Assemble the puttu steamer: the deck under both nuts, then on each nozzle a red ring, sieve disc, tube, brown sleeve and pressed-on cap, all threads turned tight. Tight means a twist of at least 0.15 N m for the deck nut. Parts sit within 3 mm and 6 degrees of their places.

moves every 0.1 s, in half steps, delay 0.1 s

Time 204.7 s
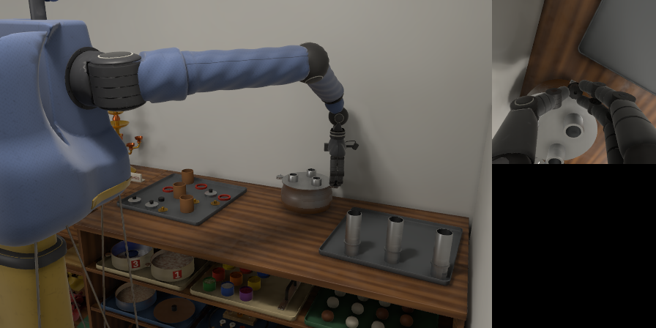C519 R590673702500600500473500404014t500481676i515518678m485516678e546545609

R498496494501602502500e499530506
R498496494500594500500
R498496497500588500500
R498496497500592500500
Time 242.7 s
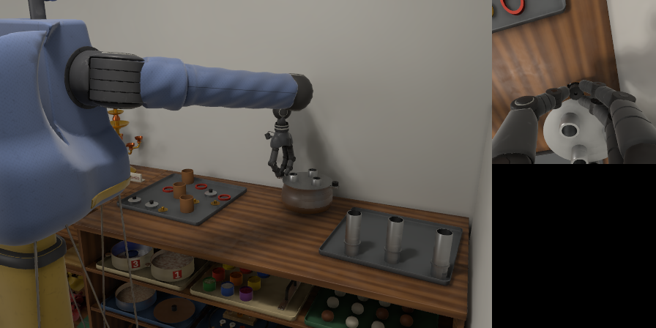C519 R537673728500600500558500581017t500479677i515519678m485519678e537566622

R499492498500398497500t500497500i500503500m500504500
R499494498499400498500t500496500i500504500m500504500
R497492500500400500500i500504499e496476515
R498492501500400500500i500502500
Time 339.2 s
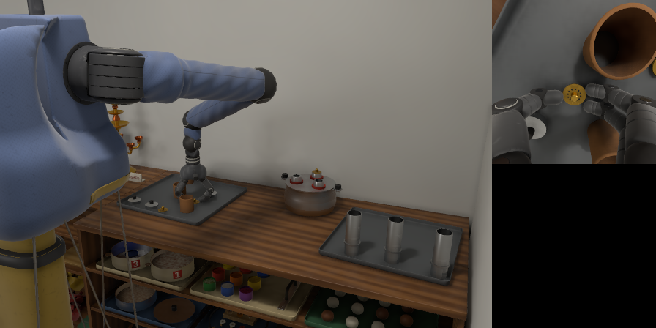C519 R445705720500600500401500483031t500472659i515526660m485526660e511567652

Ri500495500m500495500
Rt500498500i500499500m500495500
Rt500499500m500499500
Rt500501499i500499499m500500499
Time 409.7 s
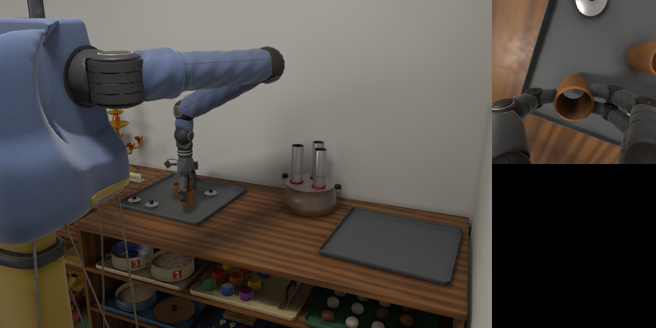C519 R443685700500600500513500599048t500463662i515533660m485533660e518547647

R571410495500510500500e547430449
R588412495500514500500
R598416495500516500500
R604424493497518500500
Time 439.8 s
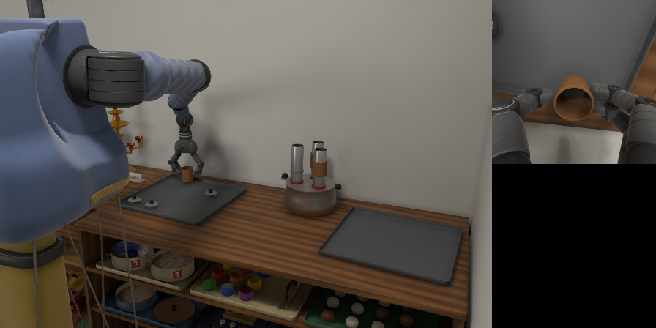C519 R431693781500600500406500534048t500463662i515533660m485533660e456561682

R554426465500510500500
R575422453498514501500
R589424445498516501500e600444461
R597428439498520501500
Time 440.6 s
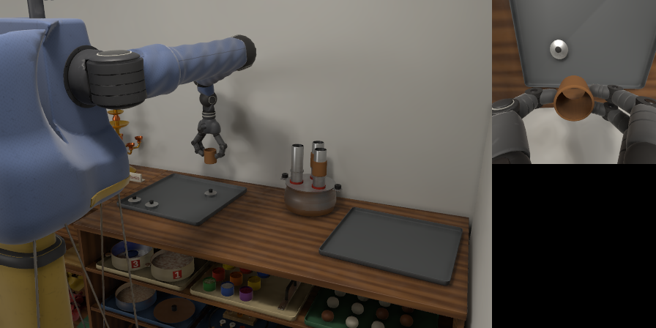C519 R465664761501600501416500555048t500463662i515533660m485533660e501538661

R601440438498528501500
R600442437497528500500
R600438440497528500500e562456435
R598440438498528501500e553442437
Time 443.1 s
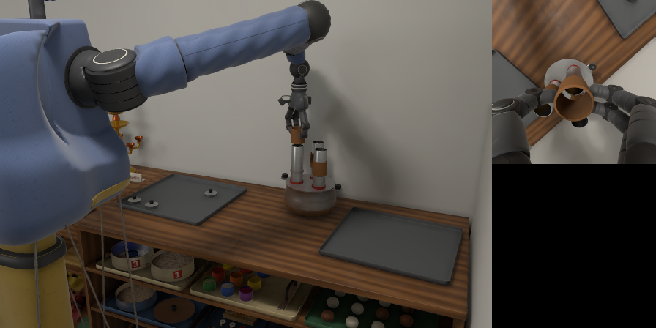C519 R552628709501600500473500596048t500463662i515533660m485533660e544514603

R494496502
hold
R494496499
hold
hold
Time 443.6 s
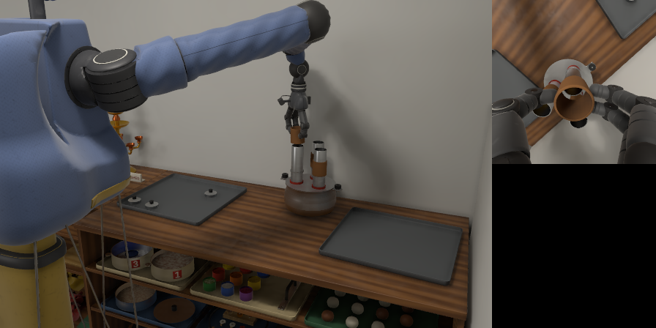C519 R552628709501600500473500596048t500463662i515533660m485533660e544514604

hold
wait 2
R499498498500500503500
R502500499500500510500
R502504499500500510500
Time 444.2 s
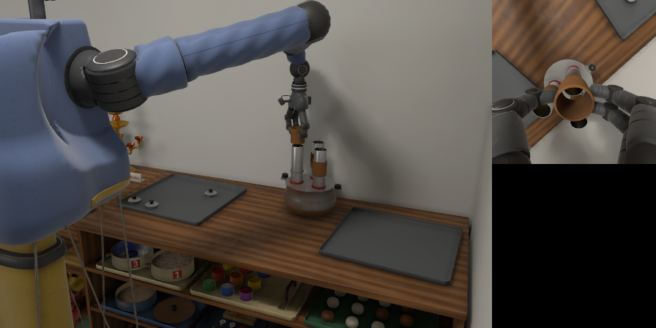C519 R552628709497600500473499596048t500463662i515533660m485533660e544514604

R499506498499500506500
R494508499
R494508499
R496508498
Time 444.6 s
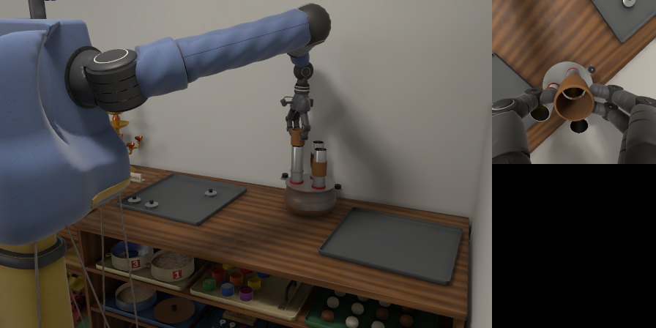C519 R552631710495600500473499596048t500463662i515533660m485533660e544516604

R496508498
R496508498
R497508500
R497504500
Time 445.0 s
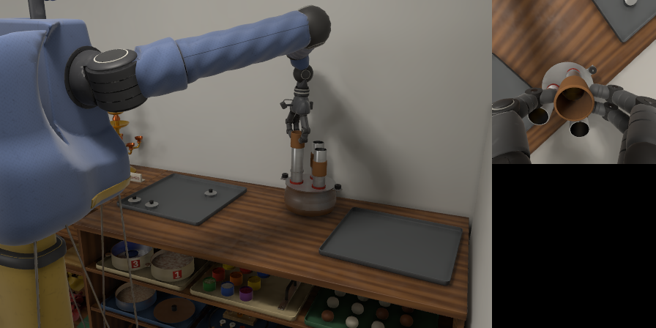C519 R552634709495600499473499596048t500463662i515533660m485533660e545518605

R497500500
hold
hold
R496514498e498512511
R496534498e498518514
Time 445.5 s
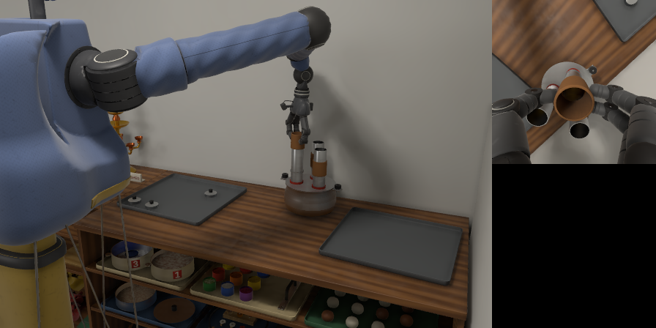C519 R552635709495600500473499596048t500463662i515533660m485533660e545518605

R496550498
R497556500
R497558500
R496556498
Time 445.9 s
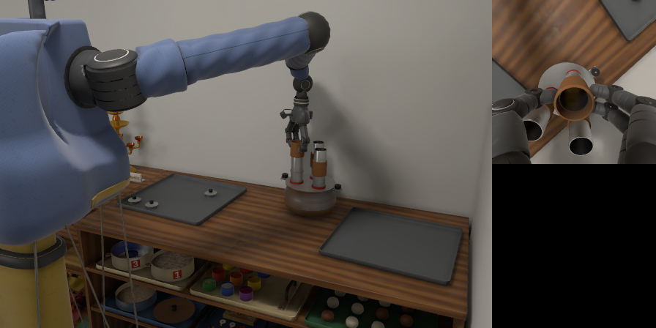C519 R552646709495600499473499596048t500463662i515533660m485533660e545524607

R496548498
R498538497
R496524498e497514510
R496514498e497512510
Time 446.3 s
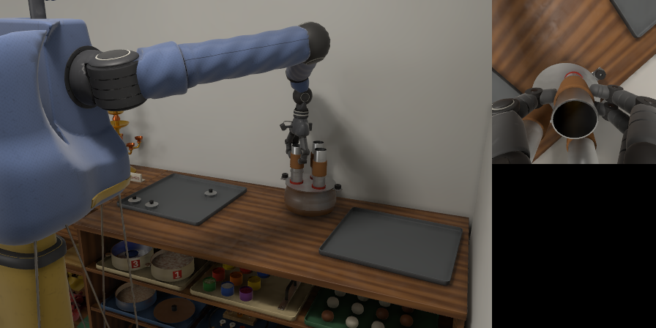C519 R552656709495600499473499596048t500463662i515533660m485533660e545529608

R497504500e497512510
Re498508507
hold
hold
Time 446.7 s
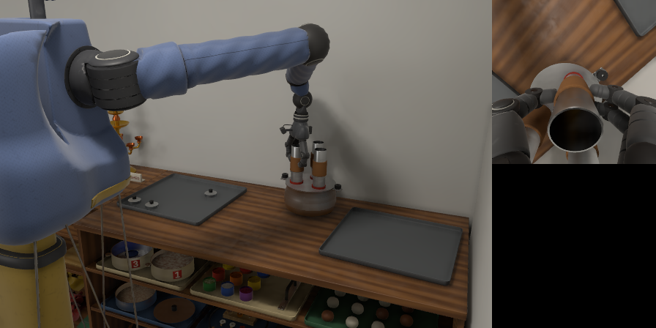C519 R552658709495600500473499596048t500463662i515533660m485533660e545529608

R496496498t500508497i500495499m500495499
R496494498t500503499i500498500m500498500
R497492500t500499501i500501500m500501500
R497492500t500498503i500502501m500502501
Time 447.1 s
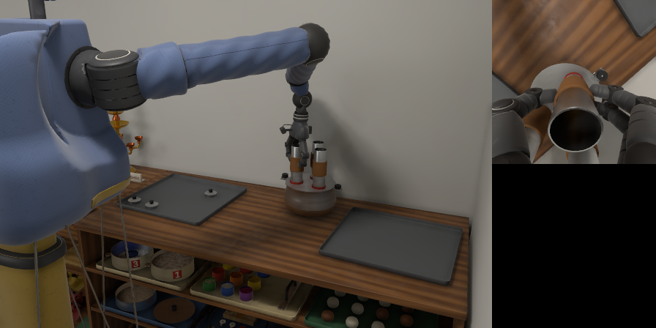C519 R552657709495600500473499596051t500461663i515534661m485534660e545529608

R497488500t500496505i500503503m500503503
R496482498t500497506i500504505m500504505
R496464498t500490512i500511516m500510516
R496446498t500493510i500507513m500507513
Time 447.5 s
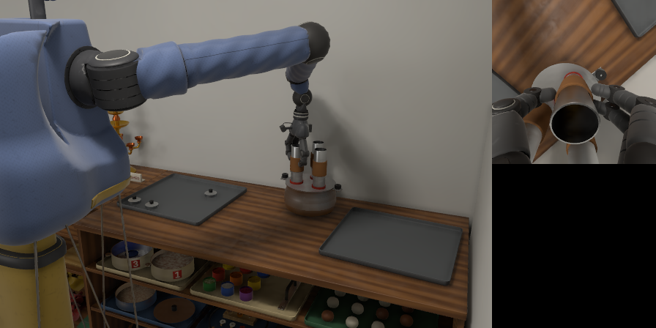C519 R552654709495600500473499596061t500456671i515540668m485540667e545528607

R496420501t500495506
R493404500i500502503m500503504e493456498
R482404503e490454503
R470422507e489466508
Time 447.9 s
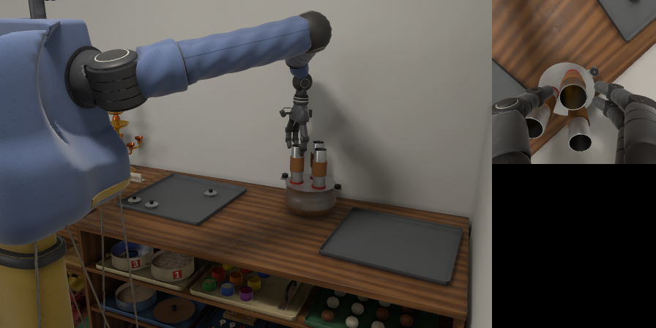C519 R550634710495600500473498596074t500451677i515547677m485547678e545518605

R455452516e487484519
R441482521e486496528
R423520527e484512539
R409546532499500498500
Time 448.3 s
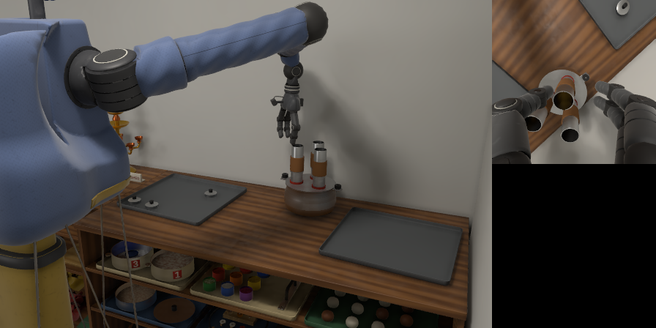C519 R539632714495600500473499596074t500451677i515547678m485548678e542515609

R399562534
R393570536502502499500
R394572535502502499500e475546558
R393572534502500499500e467544566
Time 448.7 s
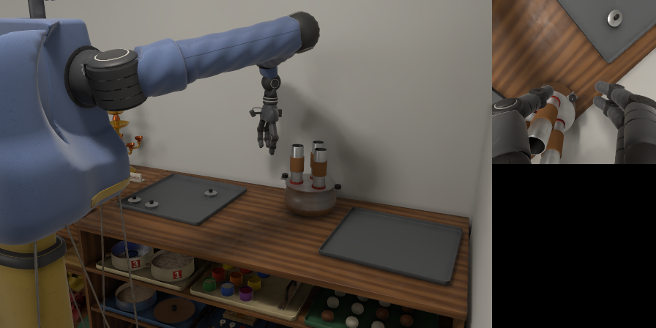C519 R517647721497600499474500597074t500451677i515547678m485548678e537524621

R393570536e464546566
R393572536500500497500e459554570
R393572536e453552571
R393572536502500499500e451556568
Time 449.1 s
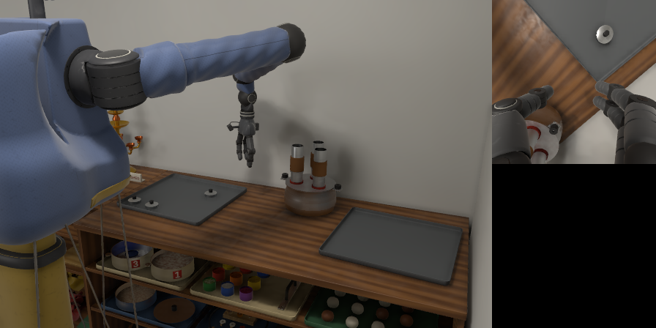C519 R495663729498600499474501597074t500451677i515547678m485548678e528533636

R394572535503500498500e450556564
R396572534e446556565
R400572533
R405574532502500499500
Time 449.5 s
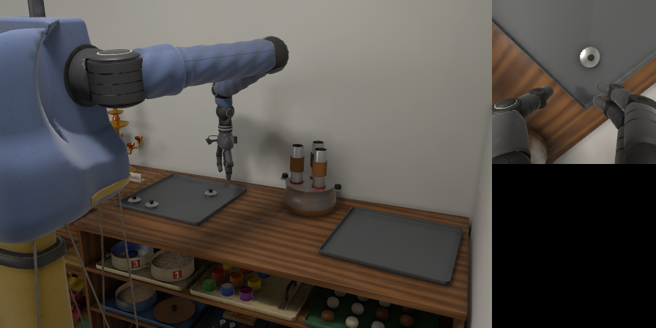C519 R473679737499600499474500597074t500451677i515547678m485548678e516544650

R422574525
R443564520e454552539
R470552510e469538525
R487538502
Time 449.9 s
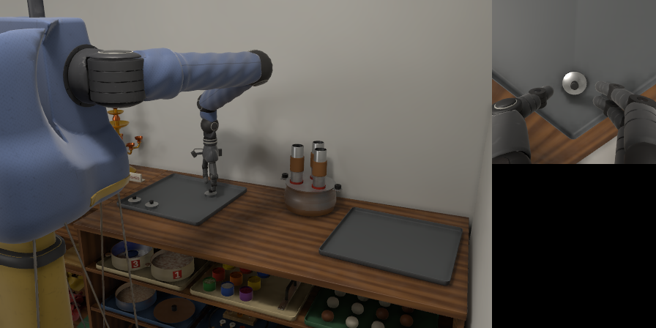C519 R461694741500600499474501597074t500451677i515547678m485548678e506555658

R497518500
hold
hold
R497496500
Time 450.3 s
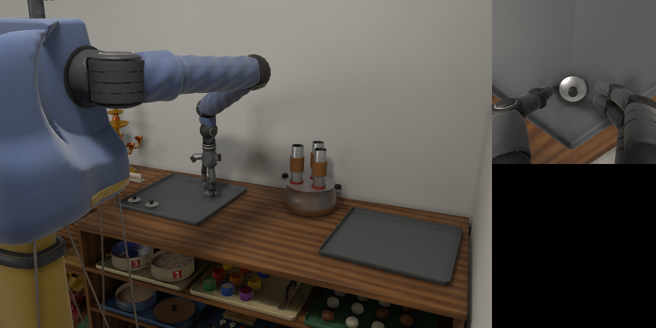C519 R460697742500600500474500597074t500451677i515547678m485548678e505557658

hold
hold
hold
hold
hold
R499496498
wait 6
R499508498t500505494i500494493m500495494
R499518498
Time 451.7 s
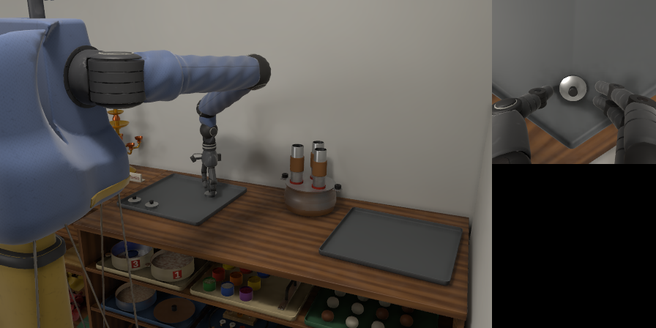C519 R461697741500600500474500597073t500451677i515547678m485547678e506557658

R498520497t500505493i500495493m500495493
R496516498t500504492i500496492m500496492
R497512500t500504493i500496493m500496493
R499510498i500496493m500496493
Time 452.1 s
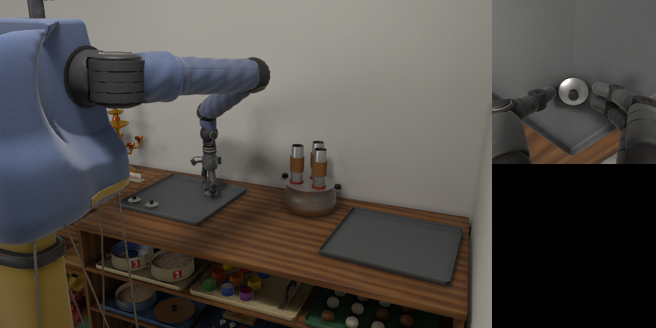C519 R460701741500600500474500597058t500459667i515539667m485540669e505560658

R499506498t500502497i500496494m500495493
R499506498t500502497i500496496m500495495
R497502500t500502497i500496498m500496497
R497500500t500503496i500496499m500496499
